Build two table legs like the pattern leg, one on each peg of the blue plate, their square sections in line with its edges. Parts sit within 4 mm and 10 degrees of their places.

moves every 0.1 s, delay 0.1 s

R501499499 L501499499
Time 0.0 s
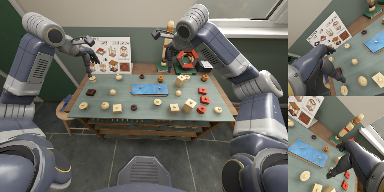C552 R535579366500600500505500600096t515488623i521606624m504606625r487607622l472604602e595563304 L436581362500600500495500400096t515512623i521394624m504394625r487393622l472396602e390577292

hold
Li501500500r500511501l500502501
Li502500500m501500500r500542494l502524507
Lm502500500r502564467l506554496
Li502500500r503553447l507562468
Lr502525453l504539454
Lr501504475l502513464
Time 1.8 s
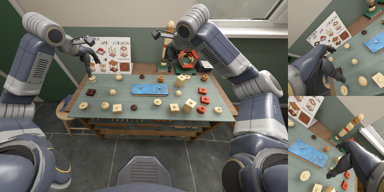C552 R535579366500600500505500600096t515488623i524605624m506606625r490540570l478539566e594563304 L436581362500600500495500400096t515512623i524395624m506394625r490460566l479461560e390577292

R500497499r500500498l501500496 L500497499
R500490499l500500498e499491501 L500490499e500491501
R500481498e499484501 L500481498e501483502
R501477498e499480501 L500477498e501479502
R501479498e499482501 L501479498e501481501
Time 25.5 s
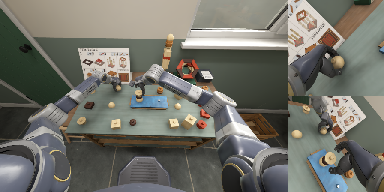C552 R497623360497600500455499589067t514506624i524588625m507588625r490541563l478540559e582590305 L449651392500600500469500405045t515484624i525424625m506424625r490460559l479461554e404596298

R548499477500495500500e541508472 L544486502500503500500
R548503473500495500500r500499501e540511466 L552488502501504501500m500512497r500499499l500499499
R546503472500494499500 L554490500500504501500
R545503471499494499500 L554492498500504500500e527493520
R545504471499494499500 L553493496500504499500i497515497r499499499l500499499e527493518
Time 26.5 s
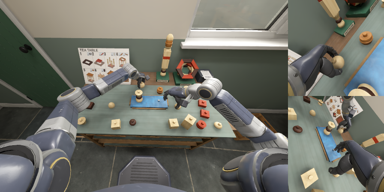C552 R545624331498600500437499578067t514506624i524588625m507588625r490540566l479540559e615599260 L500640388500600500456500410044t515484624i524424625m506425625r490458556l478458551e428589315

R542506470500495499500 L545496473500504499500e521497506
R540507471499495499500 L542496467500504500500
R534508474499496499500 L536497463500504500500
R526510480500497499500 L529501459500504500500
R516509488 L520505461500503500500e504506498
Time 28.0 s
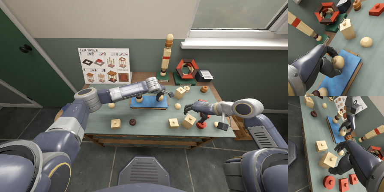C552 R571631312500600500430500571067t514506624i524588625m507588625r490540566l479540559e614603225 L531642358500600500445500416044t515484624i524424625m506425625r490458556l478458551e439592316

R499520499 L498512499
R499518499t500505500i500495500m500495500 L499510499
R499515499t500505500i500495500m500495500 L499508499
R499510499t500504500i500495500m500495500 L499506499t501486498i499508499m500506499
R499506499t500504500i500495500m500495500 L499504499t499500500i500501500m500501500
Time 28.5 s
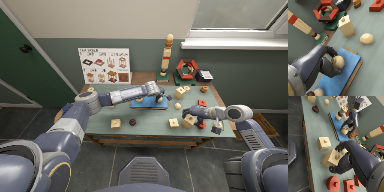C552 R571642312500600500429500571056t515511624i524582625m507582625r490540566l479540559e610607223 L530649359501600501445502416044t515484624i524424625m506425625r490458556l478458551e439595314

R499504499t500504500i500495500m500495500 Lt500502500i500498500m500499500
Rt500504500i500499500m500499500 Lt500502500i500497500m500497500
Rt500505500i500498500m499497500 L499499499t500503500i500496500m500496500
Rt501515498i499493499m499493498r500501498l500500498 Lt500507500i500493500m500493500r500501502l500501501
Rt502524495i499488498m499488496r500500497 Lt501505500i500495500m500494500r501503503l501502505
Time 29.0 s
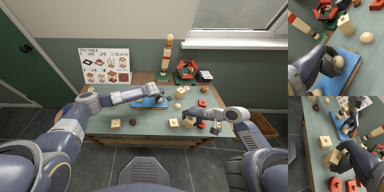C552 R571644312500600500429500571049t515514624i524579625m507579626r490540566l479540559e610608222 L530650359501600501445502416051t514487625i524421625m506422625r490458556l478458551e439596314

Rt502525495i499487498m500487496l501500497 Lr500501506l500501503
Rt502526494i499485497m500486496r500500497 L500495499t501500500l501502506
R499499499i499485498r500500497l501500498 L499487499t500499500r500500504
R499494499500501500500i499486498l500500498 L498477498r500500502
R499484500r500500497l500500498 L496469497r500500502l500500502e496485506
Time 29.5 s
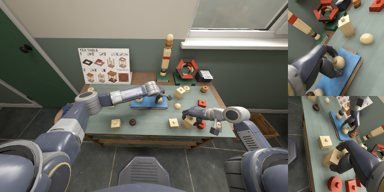C552 R571644312500600500429500571046t515516624i524577625m506577625r490540562l479540556e610607222 L530647359501600501445502416060t515491625i524416625m506416625r490460562l478461557e439595315

R495474507500503500500 L489466490r500500502e488484505
R489468517500506500500r500501497l500501498 L478468480r500500502e477489500
R481465525500509500500 L470475473r500500502l501500501e470496494
R472467531501511500500 L465483469499500500500e466500489
R465471531501512500500r499501498l500501498 L463491467e464503485
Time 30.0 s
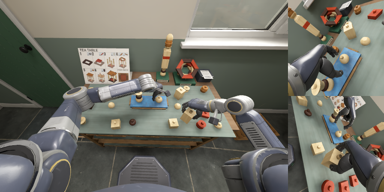C552 R567630319500600500436500577046t515516624i524577625m507577625r491541558l479540553e615603234 L522631352501600502445502416060t515490625i524416625m506416625r490460565l478461559e429589315

R460475530500513500500 L463497466499500501500e465506482
R457478528500514500500 L463502465e466507479
R455480526501515500500r500502499 L463507466e465509474
R454481524501516500500 L464512467e467510470
R452482523501516500500 L465516467499500501500e467511466
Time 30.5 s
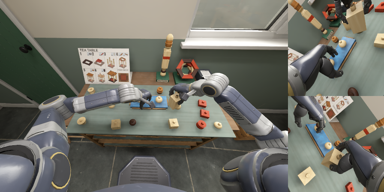C552 R546617336500600500457500590046t515516624i524577625m507577625r490542556l478541551e615594268 L502630334501600501445501416060t515490625i524416625m506416625r490460566l479461560e409592304

R451484522500515500500 L467520469e469510463
R450485521500514500500 L471523473e472509461
R450487520501514500500 L477523478e479507465
R449488519501514501500 L484523485e487506473
R450490518500512501500 L492517491e493504484
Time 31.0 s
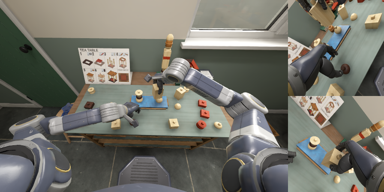C552 R520609350501600500484500599046t515516624i524577625m507577625r490543556l478541551e595583300 L485641319500600500445500416060t515490625i524416625m506416625r490460566l479461560e393598284

R451493517500511500500 L497507496e498501495
R457497514501509500500
R466502510501507500500
R479503506501504500500
R492502501
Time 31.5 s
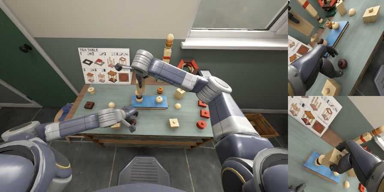C552 R496607359500600499504501600046t515516624i524577625m507577625r490543556l478541551e569576313 L483646317500600500445500416060t515490625i524416625m506416625r490460566l479461560e391599280

hold
R502499499
L501500499
R501502499500500501500 L501504499
R501507499500500503500 L501510499
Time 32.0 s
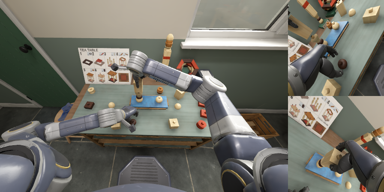C552 R494607360500600500505500600046t515516624i524577625m507577625r490543556l478541551e566576314 L483645317500600500445500416060t515490625i524416625m506416625r490460566l479461560e391599280

R502510499 L501514499500499500500t500495500i500505500m500505500
R502510499e504505498 L501515499
R501509499e502502499 L501513499i500505500m500505500
R501508499 L501511499t500496500i500505500m500505500
R501506499t500513498i499493499m500493499 L500508499t500496500i500505500m500505500
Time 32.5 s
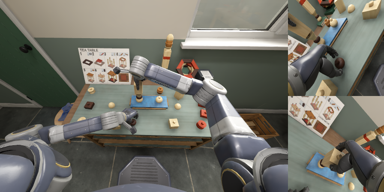C552 R494613360498600500505500600046t515516624i524577625m507577625r490543556l478541551e568580313 L483653317500600500446500416051t515486625i524420625m506420625r490460566l479461560e391602278

R501503499t501500500i500499500m500499500 L500505499t500496500i500505500m500505500
R501501499t500499500i500502500m500502500 L501503499t500496500i500505500m500505500
Rt500498500i500503500m500503500 Lt500496500i500505500m500505500
R500499499t500497500i500504500m500504500 Lt500496499i499502499m500502499
R500499499t500494500i500505500m500505500r500499502l500499501 Lt501486497i499506498m500505498r500500498l500500498
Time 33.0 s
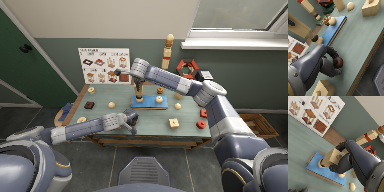C552 R494615361498600500505500600051t515513624i524579625m507579625r490543556l478541551e568581313 L483656317500600500446500416042t515483625i524427626m506427626r490460566l479461560e392603277

Rt500496500m500503500r500497503l501497503 Lt502476495i498510498m500509497r500500497l500500497
Rt500498500i500502500m500502500r500498506l501498505 Lt502474494i499512498m500511497l501500497
R501494498t500496500i500504500m500505500r500499504 Lt502474493i499513497m499513496r500500497l501499497
R501485499t500497500r500500503l500500503 Li499514497r500500497
R504475498r500500502 Li498514497l500500498
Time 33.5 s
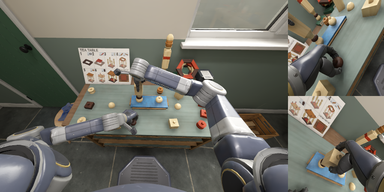C552 R494614360498600500505500600061t515508624i524584625m507584625r490541561l479539555e568580313 L483656317500600500446500416039t515480624i524427625m506427625r490460563l479461557e392603277

R511468496r500500502l500500502 Lr500500497l500500498
R524471493500501500500r500500502e517486499 L501494499
R541484490500503500500r500500502l500500502e535495492 L501485498r500499497l500499498
R552496487500503500500r500500502e544506485 L509478498
R555503486499503500500r500500502e545512480 L521473499
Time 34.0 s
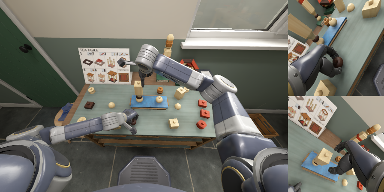C552 R504601358498600500507500600067t515506624i524587625m507588625r490541564l478539558e576575312 L483653317500600500446500416038t515480624i524427625m505428625r490460559l479460554e392602278

R554507487499504500500l501500501e543513477 L532473503r500499498l500499498e528504538
R553509487500504500500e541514473 L539475511e538503545
R552512486500504499500e539515469 L542479519e543500544
R552513487500504499500e536515465 L541482525t502475494r499498499e542494539
R551514487500504499500e534516461 L538484530e539490533
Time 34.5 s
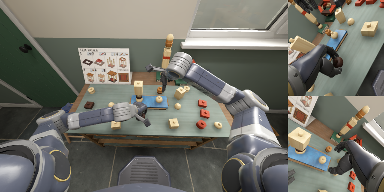C552 R533605350498600500514500599067t515506624i524587625m507588625r490541566l479539560e599582297 L500639322500600500446500416038t515480624i524427625m505428625r490459556l478459551e408603297

R550516486499504499500e530516458 L536487534e535487528
R549518486499504500500e526516455 L533489537e532486524
R549519487500505500500e522517452 L530491540e530486520
R549520488500505499500e517516451 L528493541501501499500e528487516
R548521488500504499500e513515451 L525496541e527487513
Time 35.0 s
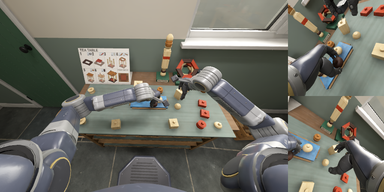C552 R561615342498600500522500597067t515506624i524587625m507588625r490541566l479539560e614592272 L520633341499600499446499416038t515481624i524428625m505428625r490457556l478459551e428596312

R546522487500504499500e508515451 L519501536
R546524487500504499500e504514453 L513506528
R546525488500504499500e500512455 L507506518
R545526488500504499500e497511459 L502503507
R543528488500504500500e494510463
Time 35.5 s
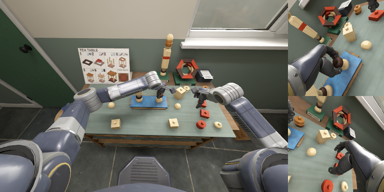C552 R587628335499600500530500596067t515506624i524587625m507588625r490541566l479539560e617600244 L531634358500600499445499416038t515481624i524428625m505428625r490457556l478459551e440591316

R540529489500503500500e493510469
R534528491500502499500e492508476
R525525493500502499500e493507484
R514518495
R505508498500501500500
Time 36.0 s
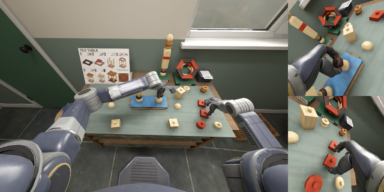C552 R607644330500600500535500594067t515506624i524587625m507588625r490541566l479539560e613605229 L531634358500600500445500416038t515481624i524428625m505428625r490457556l478459551e440592316

R500500499
hold
hold
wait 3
R498498500 L498500499
hold
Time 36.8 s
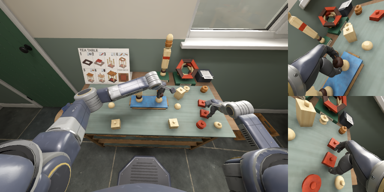C552 R609646330500600500535500593067t515506624i524587625m507588625r490541566l479539560e612605228 L531634358500600500445500416038t515481624i524428625m505428625r490457556l478459551e440592316

R499499499
hold
R499500499
R499506499 L499504500499500500500
R499512499t500504500i500496500m500496500 L499509501497500500500
R500514499t500505500i500495500m500495500 L500511501
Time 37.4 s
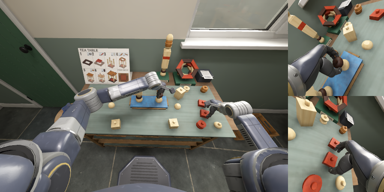C552 R609648330500600500535500594067t515506624i524587625m507588625r490541566l479539560e612606228 L530636359500600499445499416038t515481624i524428625m505428625r490457556l478459551e440592316

R499514499t500505500 L499510500
R499511499t500505500i500495500m500495500 L499509498
R499509499t500504500i500495500m500495500 L499507499t501480496i498510498m501509498
R499506499t500504500i500495500m500495500 L499505499t500493499i499504499m500503499
R499503499t500504500i500495500m500495500 Lt500501500i500499500m500499500
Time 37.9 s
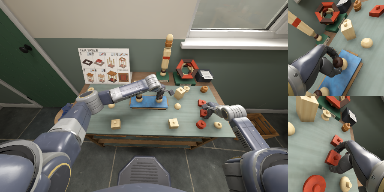C552 R609654330500600500536500593052t515513624i524579626m507580625r490541566l479539560e609609227 L531641359500600497445498416039t515481624i524427625m506428625r490457556l478459551e440595315

R499501499t500499500i500499500m500495500 Lt500502500i500498500m499498500
Rt500505500i499498500m500498500 Lt500503500i500497500m500497500
Rt501516498i499494499m499495499r500500498l500500498 Lt500504500i500496500m500496500
Rt502526495i499489498m499491497r500500497 Lt500505500i500493500m501494500r500502504l500500503
Rt502527495i499487498m499489497l501500497 Li500495500r500501504l500501503
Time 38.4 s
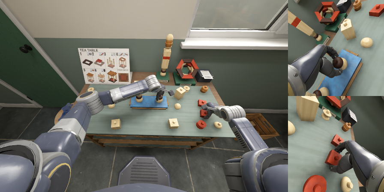C552 R609655330500600500535500593048t515515624i523577625m506578625r490541565l479539559e609610227 L531641359500600497445498416047t514485624i524423625m505424625r490457556l478459551e440595315

R499498499t501527494i499485497m500487496r500500497l501501497 L499497499m501496500r500502507l501502506
R498490499r500500497 L499489499t501506500i500493500m500492500r500500504l501501503
R495480500500499499500l500500498e508491504 L499480498m500493500r500500504l500500503
R485471503501498499500r500500497l500500498e510489510 L500470492500499500500r500500502l500500502
R474467506500498500500 L500465482500497500500t500502500r500500502
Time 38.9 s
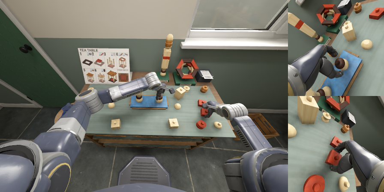C552 R607650330501600500535500594046t515516624i524577625m507577625r490540561l479540555e610608227 L531635358500600497446498416064t515492624i524414625m506414625r490459563l478460557e440593315

R465466507500498500500t502527494r500501497l500501498 L495471467500495500500r500500502e495491503
R460466508500497500500 L487482455500494500500l501500501e488498499
R457467509500497500500 L476491454500493500500r500501501e481506494
R456468510500496500500r499501498l500501498 L466497458500493500500e475510490
R455470510500496500500 L458501464500492500500r500501501l500501501e470512487
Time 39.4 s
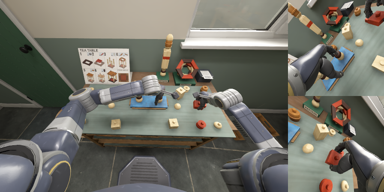C552 R587632336500600500530500595046t515516624i524577625m507577625r490541558l479540553e615603241 L523624339501600498455499411066t515494624i524413625m506413625r490459566l479460559e435591316

R455471510500496500500 L454503469500492501500e466512484
R454472510500496500500 L451504474500492501500e463512479
R453473510500496500500 L449504478499491501500e460511475
R453475510500496501500 L447505481499491501500e458510470
R453476510500496501500 L446505484500491501500e456508464
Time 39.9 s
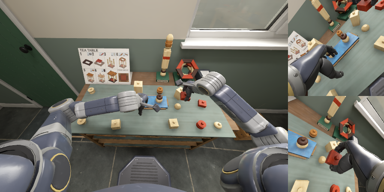C552 R562616342500600500522500597046t515516624i524577625m507577625r490542556l478541551e615595268 L497626325501600499470499405066t515494624i524413625m506413625r490460566l478461560e416597306

R452477510500496500500 L446505487500491500500e456505457
R451478511500496500500 L446505488500491500500e457502450
R451480511500496500500 L446505490500491501500e460499445
R451481510501496500500 L447505492500491501500e465496440
R451482510501496500500 L446506494500491501500e470492435
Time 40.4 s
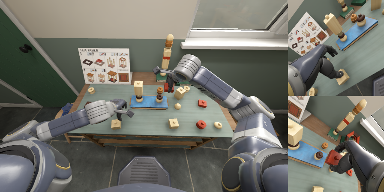C552 R536605349500600500515500599046t515516624i524577625m507577625r490542556l478541551e602585294 L468629320501600500486500401066t515494624i524413625m506413625r490460566l478461560e391600281

R451483510500496500500 L446506495500491501500e475490432
R450485511500497501500 L446506495500491500500e485487433
R450487511501497501500 L446506496500491500500
R452491511501497500500t503527494m499487497r500501500e459486517 L446506497500492500500
R455495510501497500500e461487513 L447507499500492501500
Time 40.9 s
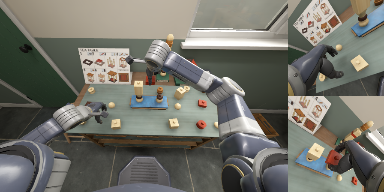C552 R509597356500600500508500600046t515516624i524577625m507577625r490542556l478541551e580575310 L438632318501600500503500400066t515494624i524413625m506413625r490460566l478461560e379594244

R464501508e470493508 L449508499500492501500
R474505506500499501500 L451508500500493500500e495464474
R487504503500499501500 L453509501500494500500e487438488
R497502500 L453512501500494501500e489438497
L462514500501495501500e496464499
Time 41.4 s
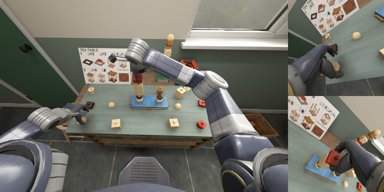C552 R494598361500600500506500600046t515515624i524577625m506577625r490543556l478541551e565572315 L410638319500600499516499401066t515494624i524413625m506413625r490460566l478461560e377576225

L474516500501496500500e499490499
L486511500
hold
hold
L502499499
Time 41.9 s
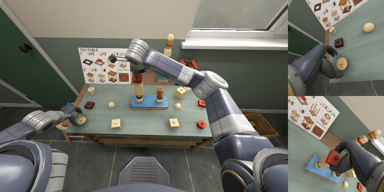C552 R494598360500600500505500600046t515515624i524577625m506577625r490543556l478541551e565572315 L400643320500600500521500402066t515494624i524413625m506413625r490460566l478461560e376566225

hold
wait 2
R502500499 L502499500
hold
R502499499 L502499499
hold
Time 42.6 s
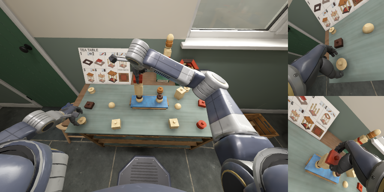C552 R494598360500600500505500600046t515515624i524577625m506577625r490543556l478541551e565572315 L400643320500600500521500402066t515494624i524413625m506413625r490460566l478461560e376567225

hold
R501504499 L501505499e499502502
R501509499499500500500 L501510499t500496500i500505500m500504500e499504505
R502511499 L501511499t500495500m500505500e498501505
R502510499 L501510499i500505500m500505500e498500506
R501508499 L501508499t500496500i500505500m500505500e499502506
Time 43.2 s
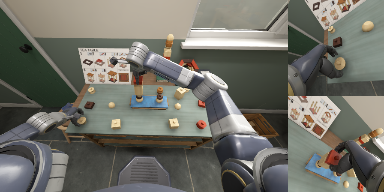C552 R494601360500600499505501600046t515515624i524577625m506577625r490543556l478541551e566574315 L400647320500600500521500402060t515491624i524416625m506416625r490460566l478461560e376568226

R501507499t501521496i499489499m500491498 L501507499t500496500i500505500m500505500e499502506
R501505498t500507499i500496499m500497499 L500504499t500496500i500505500m500505500e499500505
R501502498t500499500i500501500m500501500 L500502499t500496500i500505500m500505500e499500501
Rt500498500i500502500m500502500 Lt500496500i500505500m500505500e500502501
R501499499t500497500i500503500m500503500 L501500499t500501500i499500500m500505500
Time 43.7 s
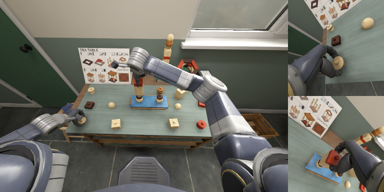C552 R494605360500600499505501600049t515514624i524577625m506578625r490543556l478541551e566576314 L400650320500600500521500402049t515486624i524423625m506423625r490460566l478461560e376568228

Rt500496500i500504500m500504500 Lt500494500i499502500m500502500r500500499
Rt500496500i500505500m500505500r500499502l500500503 Lt501484498i499506499m500505498r500500497l501499498
Rm500503500r500498506l500499503 Lt502473495i499512498m500509497
R501498499t500497500i500504500m500504500r500499504l501498506 L501498499t502474494i499512497m500511496r500500497l501499497
R501490499t500496500i500504500m500504500r500499503l500499504 L502490499t502473494i499515497m500513496r500500497l501500497
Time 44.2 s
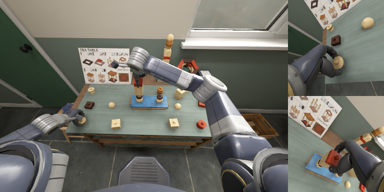C552 R494605360500600499505501600059t515509625i524583625m506583625r490541558l478541553e566576314 L400651320500600500521500402044t515484624i523424625m506425625r490460564l479461558e376568228

R503483499500499501500m500504500r500500502l500500503 L506481499m500514496
R514480500500497501500l500500502 L519476498500502500500t501474494r500500497l500500498e498485504
R528483501500496500500i500501500r500500502 L533476497500505501500r500500497l500500498e497490508
R541492502500494500500r500500502 L544479497500506501500e496499512
R549501503500491500500r500500502l501500501 L550482498500506500500r500499497l500499498e495507520
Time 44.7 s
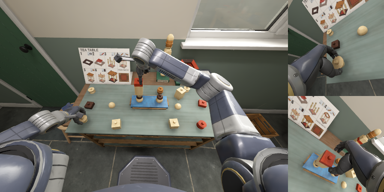C552 R500597361499600499502501600067t515506625i524587625m506588625r490541563l478540558e572573314 L408642320500600500517500402043t515484624i524425625m506426625r490460560l479460555e375563229

R552507503500490500500r500500502 L552485498500507500500e494509528
R551509504500489500500r500500502 L552487499500507500500e494512537
R550511504500489500500l500500501 L553488500500508500500t502473494r500499499l500499498e496516546
R550513504500489500500 L553489500500508500500e500517555
R550514505501488500500 L553490501500508500500e505515563
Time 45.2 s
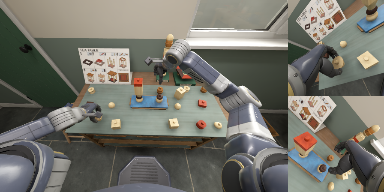C552 R527601363499600499483501599067t515505625i524588625m506588625r490541566l479540559e595581301 L435634319499600500504500400043t515484624i524425625m506426625r490459557l478459552e373569246

R550516506501488500500 L553490501500509500500m500513497r500499499e513514567
R549518506500488500500 L553490502500509500500e521513569
R548520506500488499500 L553491503500509499500e529510567
R546522507500489499500 L552491505500509499500e536508563
R543525508500489500500 L552491506500509500500e541506559
